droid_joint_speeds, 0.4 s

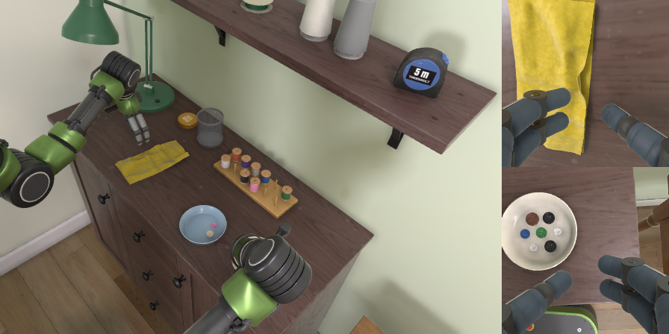R joints 3 5 117 45 -106 90, 533 -161 122, 36 4 -93, 15 -99 1, 22, tips 0 -20 145, 12 19 147, -12 19 147. L joints 24 18 94 -19 -96 -120, 544 420 56, 7 -29 -96, 7 96 -28, 26, tips 0 22 145, 12 -21 146, -12 -21 146. Torso joints 606. Camera 228 -405 823, 48 51 -72, 78 -62 8

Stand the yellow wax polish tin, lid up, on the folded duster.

[0.00, 0.00, 0.00, 0.00, 0.00, 0.00, 0.82, 0.000, 0.000, 0.000, 0.000, 0.000, 0.000, 0.000, 0.000, 0.000, -0.03, 0.10, -0.13, -0.07, -0.12, -0.03, 0.79, 0.000, 0.000, 0.000, 0.000, 0.000, 0.000, 0.000, 0.000, 0.000, 0.000]
